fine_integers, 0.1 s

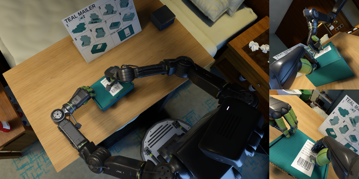R 565 97 85, -7 11 -99, 99 8 -7, 16, tips 15 31 124, 21 62 125, 4 61 124, -13 63 121, -27 65 109. L 574 219 83, 9 -62 -78, -10 78 -62, 0, tips 13 -44 122, 23 -46 124, 4 -50 125, -12 -51 121, -27 -53 109. Base. Camera 197 251 1125, 23 -20 -95, -65 -76 1
56452,9709,8506,-20480,-22038,-495,1602,1538,3082,12383,2063,6240,12516,445,6128,12403,-1260,6318,12116,-2721,6452,10899,57368,21916,8277,-1969,29135,-10167,0,1275,-4372,12166,2303,-4592,12410,431,-5002,12527,-1241,-5071,12131,-2748,-5299,10922,0,0,0

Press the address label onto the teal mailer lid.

54392,9720,8043,-20476,-21996,-376,1677,1525,3087,12386,2066,6243,12515,345,6330,12605,-1257,6252,12113,-2715,6457,10897,57366,21864,8171,-1968,29166,-10131,0,1377,-4173,12258,2301,-5104,12565,421,-4835,12458,-1245,-5088,12139,-2750,-5324,10918,-4,9,2
